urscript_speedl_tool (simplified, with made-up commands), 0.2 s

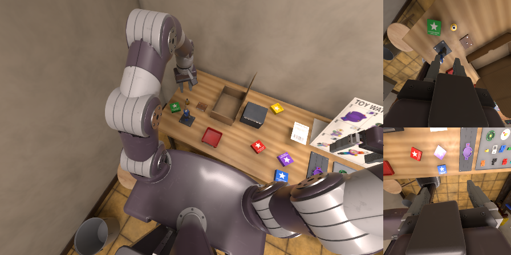R 510 479 138, 0 100 0, 94 0 -35, 94. L -29 614 511, 0 100 -1, 97 0 26, 34. Base. Head 20 64. Camera 1631, 0 90 43, 100 0 0

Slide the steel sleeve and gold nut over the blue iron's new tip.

right: speedl(in_tool([0.001, -0.001, 0.000, 0.00, 0.00, 0.00]), a=5)
right: rq_move(0)
left: speedl(in_tool([0.133, 0.048, 0.099, 0.00, 0.00, -2.07]), a=5)
left: rq_move(162)
set_base([0.000, 0.000, 0.00])
set_head([0.00, 0.00])
